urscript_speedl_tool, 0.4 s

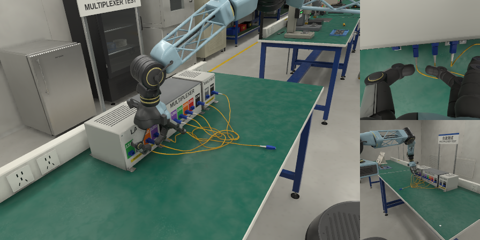R -128 512 804, -7 99 11, 66 -3 75, 23, tips 0 -24 158, 30 123 159, 0 22 160, -30 125 157. Camera 585, -3 46 89, 100 7 0

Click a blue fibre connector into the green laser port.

speedl(in_tool([-0.081, 0.089, -0.055, 0.40, 0.12, 0.87]), a=5)
rq_move(217)
set_thumb([0.000, 0.000, 0.000])
set_index([0.000, 0.000, 0.000])
set_middle([0.000, 0.000, 0.000])
set_ring([0.000, 0.000, 0.000])
